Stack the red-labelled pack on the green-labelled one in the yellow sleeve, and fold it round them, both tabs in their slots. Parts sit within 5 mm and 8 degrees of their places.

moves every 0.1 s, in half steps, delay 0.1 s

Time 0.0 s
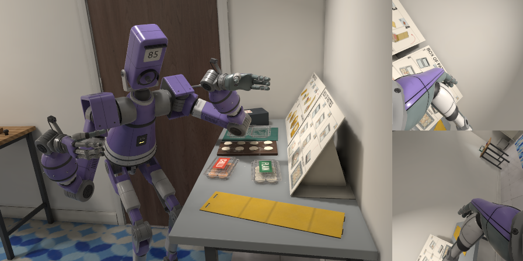C518 R416575503598492516517511402096t515488623i521606624m504606625r487607622e366643555 L546545542518496402402490482096t515512623i521394624m504394625r487393622e541606616

hold
R500494500e483492506 L500494500e483512480
R500480502e458472518 L498478502e454524446
R498464502e443450524 L496462503e431520424
R498450500e442438520 L498450502e423504420
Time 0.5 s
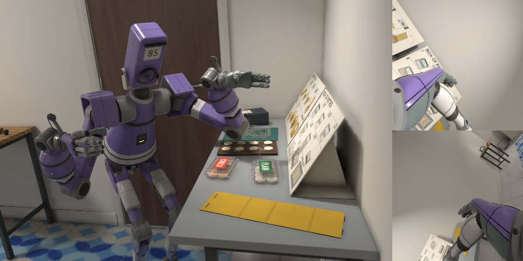C518 R416571503598492516517511402096t515488623i521606624m504606625r487607622e359638558 L546541542518495402402490483096t515512623i521394624m504394625r487393622e534609607

R498444500e447432511 L500444500e421486420
R500448500e457438510 L502450498e424478429
R500454498e465442511 L502454498e426474441
R500466498e474448518 L502466498e423478454
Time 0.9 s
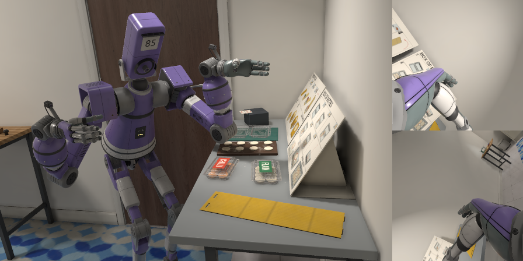C518 R416560503598492516517511402096t515488623i521606624m504606625r487607622e350624560 L546530542518496402402490483096t515512623i521394624m504394625r487393622e518605592

R502480498e477460521 L502482498e420486456
Re482478515 Le439496466
hold
hold
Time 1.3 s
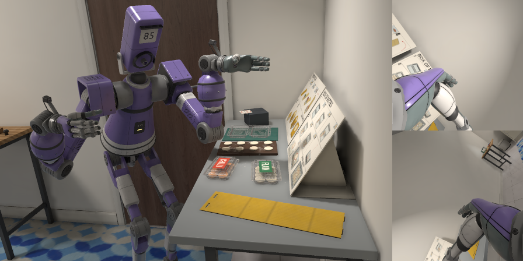C518 R416557503598492516517511402096t515488623i521606624m504606625r487607622e346619563 L546528542518496402402490483096t515512623i521394624m504394625r487393622e507603586

R500498502 L500498500
hold
Lt500501500i500498500
Lt500507497i500492496m500495498r500498499
Lt498514492i500483490m500489493r500491495
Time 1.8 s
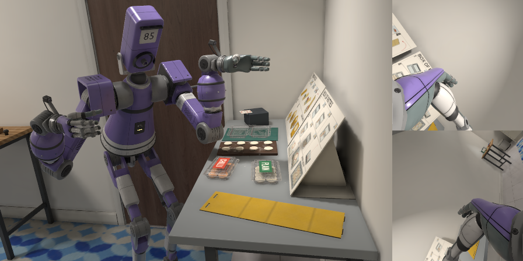C518 R416557503598492516517511402096t515488623i521606624m504606625r487607622e346619563 L546528542518496402402490482096t515512623i521394624m504394625r487393622e506603585

Lt500520488i500479485m500481487r500487492
Lt500518487i500482487m500481486r500480486
Lt500511490i500490490
Lt500505494i500495494m500494494
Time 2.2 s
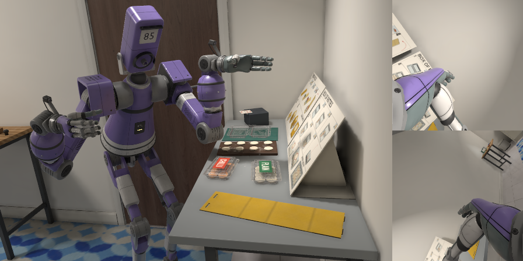C518 R416557503598492516517511402096t515488623i521606624m504606625r487607622e346619563 L546528542518496402402490482096t515534610i521373611m504373612r487376611e506603585

Li500498497r500496496
Lm500499499
hold
R504496501502498498500
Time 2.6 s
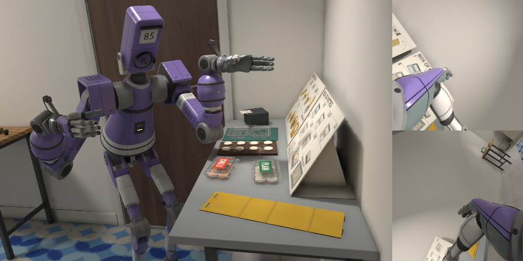C518 R416557503598492516517511402096t515488623i521606624m504606625r487607622e346619563 L546528542518496402402490482096t515536606i521370607m504370608r487370605e506603585

R511490505503492494500
R517482508506488487500e501496490
R522476511510484483500e498494488
R526470515515478478500e500492482
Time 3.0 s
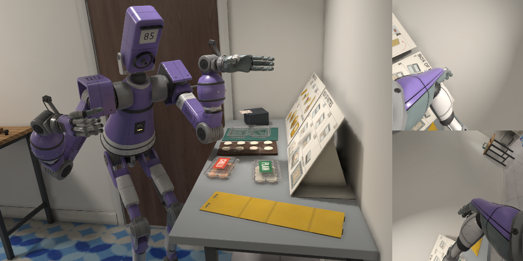C518 R419554504597485521523513404096t515488623i521606624m504606625r487607622e346618560 L546528542518496402402490482096t515536606i521370607m504370608r487369605e506603585

R528464514519474473500e503492477
R530458514524470469500e504490473
R530452514530466466500e504488471
R528450510535462463500e504484467
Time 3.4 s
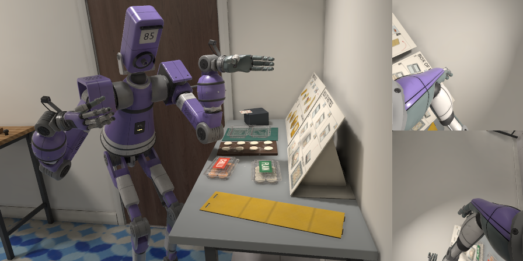C518 R424546508585462536545520413096t515488623i521606624m504606625r487607622e347616555 L546528542518496402402490482096t515536606i521370607m504370608r487369605e506603585

R527448503543460462500e505482465
R525450493552460463500e505480465
R526454480560460466500e505476463
R525460464570458466500e503474461
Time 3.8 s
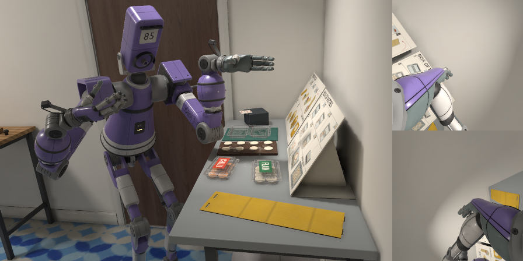C518 R429533508559429539574529439096t515488623i521606624m504606625r487607622e348612547 L546528542518496402402490482096t515536606i521370607m504370608r487369605e506603585

R527472448577460470500e501470462
R533488431585462472500e499466462
R539508416590466478500e499464464
R543532401599470483500e497462466
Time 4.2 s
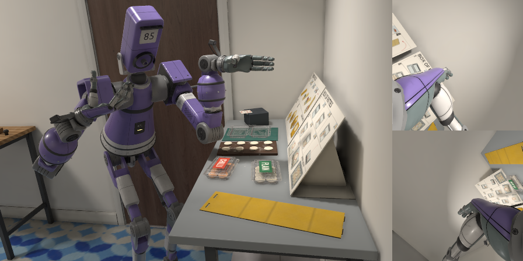C518 R435528495534406503593533483096t515488623i521606624m504606625r487607622e349605539 L546528542518495402402490482096t515536606i521370607m504370608r487369605e506603585

R544556393603474488500e494458469
R542580390606480494500
R534598393607488498500
R519610399607496500500
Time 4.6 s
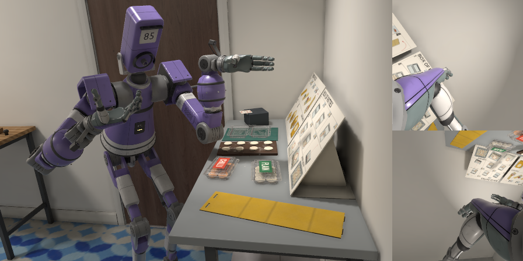C518 R444541470531424443595523521096t515488623i521606624m504606625r487607622e349597533 L546528542518496402402490482096t515536606i521370607m504370608r487369605e506603585

R502614407603502500500e485448478
R483608420597508499500e485450482
R471600433593510498500e484450486
R461586449586514497500e484450488
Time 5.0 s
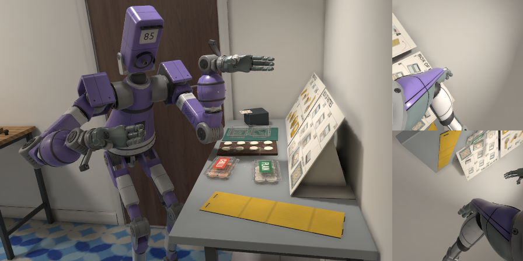C518 R443567450528481406596502528096t515488623i521606624m504606625r487607622e346587529 L546528542518496402402490482096t515536606i521370607m504370608r487369605e506603585

R453572464582514495500e483452492
R448560475578514494500
R446550487576514492500
R447544497573514490500e482458500
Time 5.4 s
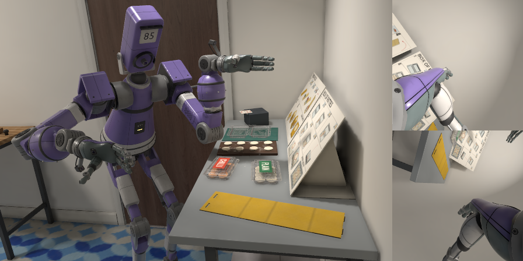C518 R433584443519535408598486514096t515488623i521606624m504606625r487607622e342578528 L546528542518496402402490482096t515536606i521370607m504370608r487369605e506603585

R446536507567514491500e482460502
R445528513563512492500e481464507
R446524521561510490500e481466509
R445518524557510488500e481470511
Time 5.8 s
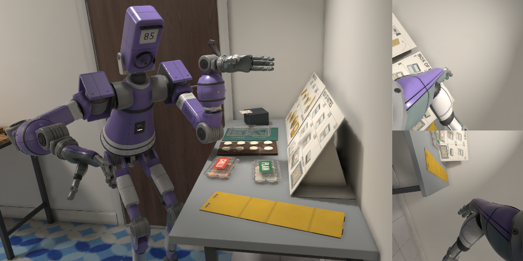C518 R421592445515573433597476496096t515488623i521606624m504606625r487607622e338570529 L546528542518495402402490482096t515536606i521370607m504370608r487369605e506603585

R445512524551510489500e482474513
R447508525545508490500e482472513
R447502525543506490500e482474515
R451498525537506489500e484482514
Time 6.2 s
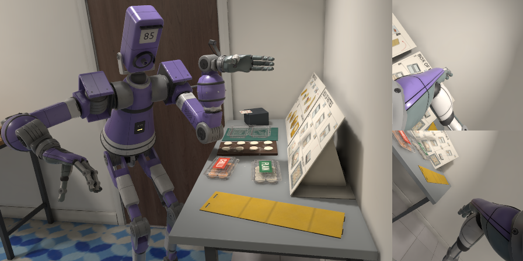C518 R410595452518591461594473480096t515488623i521606624m504606625r487607622e334565532 L546528542518496402402490482096t515536606i521370607m504370608r487369605e506603585

R457494522531506490500e484482514
R460494519527504490500e486484514
R466490517523504489500e487486512
R472490514519502491500
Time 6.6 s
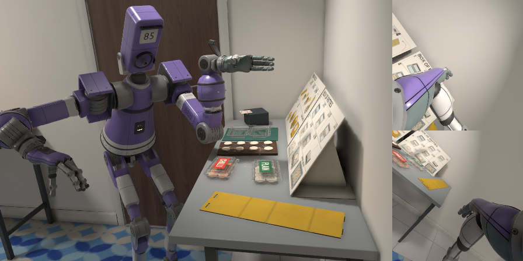C518 R401594457524595481591471471096t515488623i521606624m504606625r487607622e331561535 L546528542518495402402490482096t515536606i521370607m504370608r487369605e506603585

R477490511513502492500
R483492508509502495500
R489496506505502495500
R494498501504500497500
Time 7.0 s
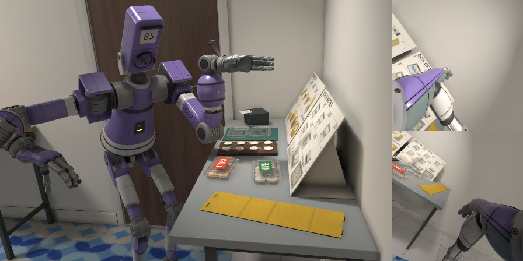C518 R397592460529595489589469467096t515488623i521606624m504606625r487607622e330560537 L546528542518495402402490482096t515536606i521370607m504370608r487369605e506603585

hold
hold
hold
hold
Rt517509502i501507497m500503500r500501500
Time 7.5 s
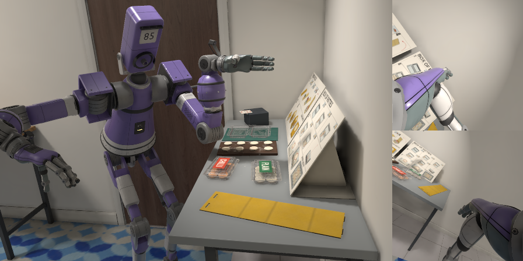C518 R396592460529595490589469467096t515488623i521606624m504606625r487607622e330560536 L546528542518495402402490482096t515536606i521370607m504370608r487369605e506603585

Rt548539497i502520490m500516497r499508497
Rt560569479i504529482m500529491r498521491
Rt539589459i505531476m500538481r496526486
Rt499580455m500530481r496527481
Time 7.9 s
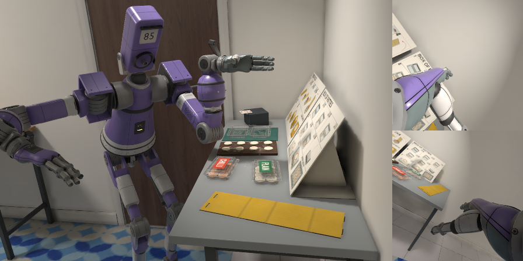C518 R396592460529595490589469467068t579551605i525633608m504635617r485626614e330560536 L546528542518496402402490482096t515536606i521370607m504370608r487369605e506603585

Rt481551470m501515488
Rt483521488i501504496m501505495r499506495
Rt491507497i500494504m500497502r500499501
Rt500500501i498472513m500480512r501488509
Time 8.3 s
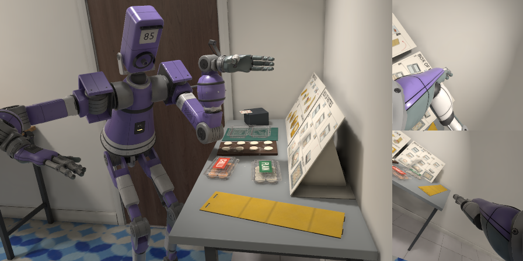C518 R396592460529595490589469467030t561600576i527640602m505650605r483641602e330560536 L546528542518496402402490482096t515536606i521370607m504370608r487369605e506603585

Rt502498502i497451509m500454514r502467513
Rt505495503i497450498m500446504r503449507
Rt503496503m500457495r503452496
Rm500478493r502472493
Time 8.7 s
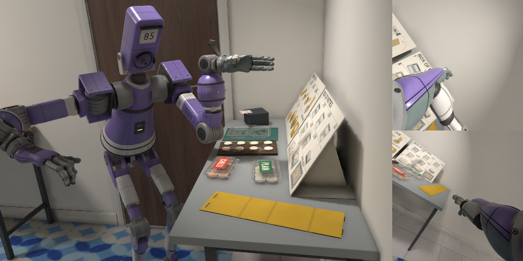C518 R396592460529595490589469467000t564597579i523583607m504593615r486590612e330560536 L546528542518496402402490482096t515536606i521370607m504370608r487369605e506603585

Ri500497498m500491496
Ri500499499r500497497
Rr500498498 L498502498t500497503i500503503m500503503r500503503
L486510486506506497500t500495505i500505505m500505505r500505505e514508516
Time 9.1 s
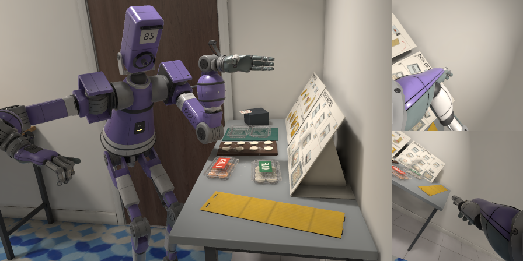C518 R396592460529595490589469467000t564596580i523580605m504584611r487579606e330560536 L546528541518496402402490482096t515536607i521371607m504370609r487370605e506603585

L472522469511512494500r500505505e535514536
L457536451517520490500t500496503i500506504m500506504r500506505e547516552
L443548439520524487500t500497502i500506504m500506504r500505504e550512556
L434554432522528487500t500497502e541508547
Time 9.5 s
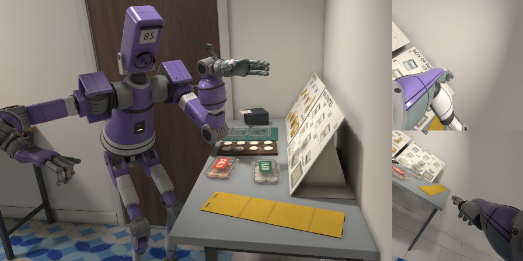C518 R396592460529595490589469467000t564596580i523580605m504584611r487578606e330560536 L537535532506505400400498494096t515531612i521378613m504377614r487377612e514606594

L433556434522528487500r500502501e515508524
L431560435524530487500t500497502e497512510
L431560437524530487500t500499500e488512504
L432562443524528487500t500494503i500504502m500503501e488510502
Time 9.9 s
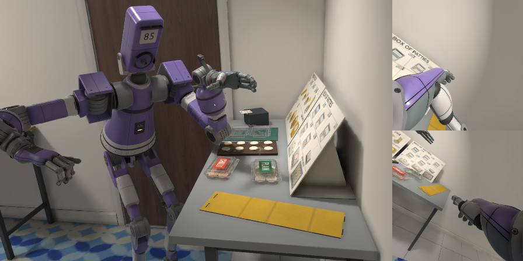C518 R396592460529595490589469467000t564596580i523580605m504584611r487578606e330560536 L522548519488523403401507514096t515527614i521380615m504380616r487379613e515608598

L432564446524528487500t501500501i500499500m500499500e490508499
L431564449524528487500t502495503i500503502m500502501e492508499
L433564452522528487500t501502499i500498499m500498500e494504497
L432568457522530487500m500499500
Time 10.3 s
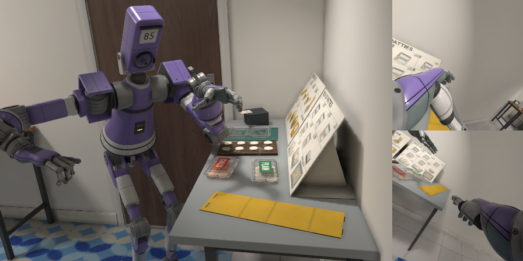C518 R396592460529595490589469467000t564596580i523580605m504584611r487578606e330560536 L507562508473541413407512535096t515524616i521382616m504381617r487379613e513609597

L434568460522528487500e504496497
L434568462524528485500e510488497
L439568466524528485500e514484496
L440568472524528487500e505488493
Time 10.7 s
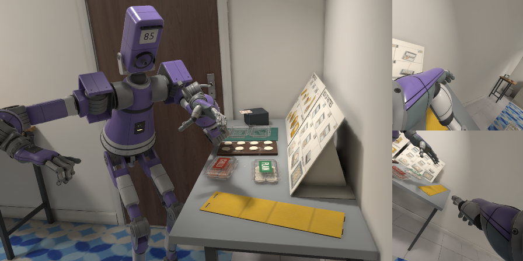C518 R396592460529595490589469467000t564596580i523580605m504584611r487578606e330560536 L493577501461558428417513555096t516526615i521380615m504379617r487379613e514608596

L440570474524528487500e496492488
L443570477522528487500e492496485
L445570479522528487500e502486486
L447568483522528487500e510476485
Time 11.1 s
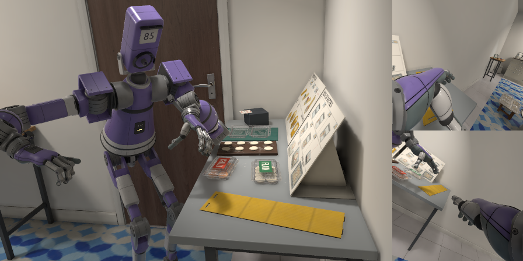C518 R396592460529595490589469467000t564596580i523580605m504584611r487578606e330560536 L482591497455571445430510570096t516526615i521380615m504379617r487379613e513607594

L456560486520524487500e504478483
L464548491517520490500
L475532493511514494500
L488516498506506497500
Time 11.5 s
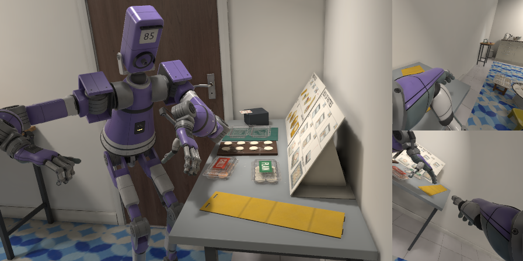C518 R396592460529595490589469467000t564596580i523580605m504584611r487578606e330560536 L473603495454581464444505582096t516526615i521380615m504379617r487379613e513603591

L496506499
hold
L500500500500500500500
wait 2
L500498500e514486498
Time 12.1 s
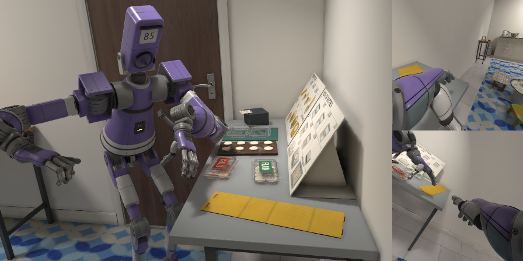C518 R396592460529595490589469467000t564596580i523580605m504584611r487578606e330560536 L472604495454582465444504583096t516526615i521380615m504379617r487379613e513603590

Le532466500
L500500500e544450500
Le544442500
Le540440499
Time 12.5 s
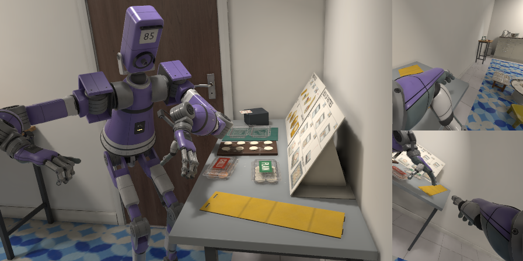C518 R396592460529595490589469467000t564596580i523580605m504584611r487578606e330560536 L472604494455582465444505583096t516526615i521380615m504379617r487379613e521594590

Le532446500
hold
hold
hold
